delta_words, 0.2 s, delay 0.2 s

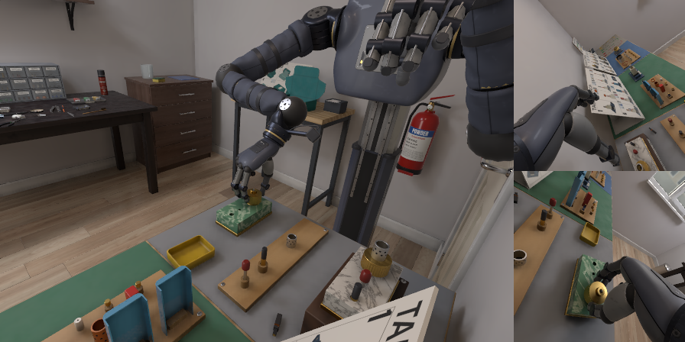R 17 343 573, 0 100 -1, -84 0 -54, 34, tips 15 22 124, 23 71 125, 6 71 125, -10 43 56, -22 42 51. L 149 16 307, -11 99 -13, 63 17 75, 96, tips 15 12 123, 21 -106 124, 4 -106 125, -13 -107 122, -28 -104 102. Camera 404, 3 44 90, 100 -7 0

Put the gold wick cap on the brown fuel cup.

R right 0 cw 45 close 15t502521494i499492498m500490497r500500500l500500500 L right 0
